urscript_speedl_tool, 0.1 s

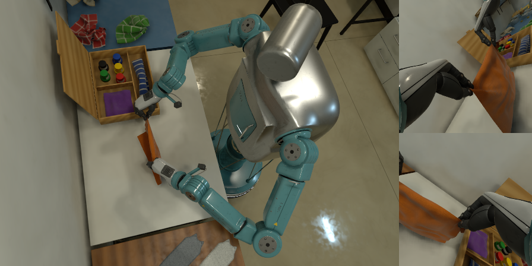R -89 1059 477, -4 98 -19, -97 -8 -24, 0, tips 15 40 125, 23 48 125, 5 48 126. L -38 1068 276, -34 91 25, 80 42 -42, 0, tips 13 -38 125, 23 -47 125, 5 -50 126. Base. Camera 1275, 11 92 36, 99 -12 0

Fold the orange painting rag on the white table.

speedl(in_tool([-0.008, -0.070, 0.050, 0.10, -0.01, 0.02]), a=5) # right
rq_move(255) # right
set_thumb([0.000, 0.000, 0.000]) # right
set_index([0.000, 0.000, 0.000]) # right
set_middle([0.000, 0.000, 0.000]) # right
speedl(in_tool([0.039, 0.070, 0.030, 0.01, -0.03, 0.03]), a=5) # left
rq_move(255) # left
set_thumb([0.000, 0.000, 0.000]) # left
set_index([0.000, 0.000, 0.000]) # left
set_middle([0.000, 0.000, 0.000]) # left
set_base([0.000, 0.000, 0.00])
